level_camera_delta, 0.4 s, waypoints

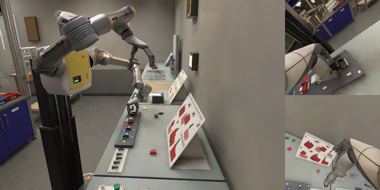R -12 141 1014, 0 100 0, 95 0 -32, 104, tips 9 -10 133, 25 112 135, 7 113 135, -11 113 131. L -93 586 1392, 0 100 0, 100 0 -8, 17, tips 15 -27 134, 16 -72 135, 7 -48 68, -12 -46 60. Base. Camera 1475, -1 30 95, 100 3 0

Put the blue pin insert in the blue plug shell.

R500500500500500500500 L499489500500500499502t500501500i500498500m500501510r501503509 B500500500
